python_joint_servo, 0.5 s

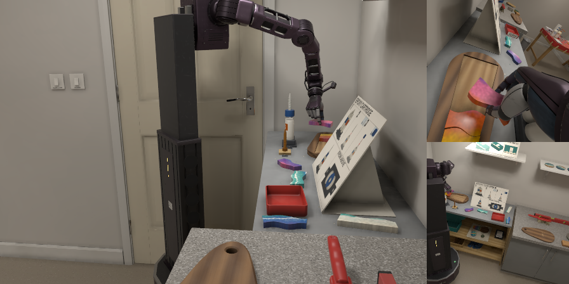R joints 75 21 -136 61 -84 74 17, 458 -264 961, 19 -19 -96, -84 -55 -6, 15, tips 13 20 104, 13 57 105, 6 38 53, -8 36 47, -18 35 43. Torso joints 922. Base. Camera -701 -1571 1330, 42 87 -26, 90 -44 -3
arm.servo_j([1.308, 0.359, -2.382, 1.067, -1.471, 1.289, 0.302])
arm.gripper.move(0.015)
arm.move_thumb(0.013, 0.020, 0.104)
arm.move_index(0.013, 0.057, 0.105)
arm.move_middle(0.006, 0.038, 0.053)
arm.move_ring(-0.008, 0.036, 0.047)
arm.move_little(-0.018, 0.035, 0.043)
torso.move(0.922)
base.move(0.000, 0.000, 0.000)

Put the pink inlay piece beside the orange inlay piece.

arm.servo_j([1.247, 0.403, -2.399, 1.101, -1.771, 1.220, 0.144])
arm.gripper.move(0.000)
arm.move_thumb(0.014, 0.034, 0.101)
arm.move_index(0.015, 0.042, 0.101)
arm.move_ring(-0.008, 0.037, 0.047)
torso.move(0.925)
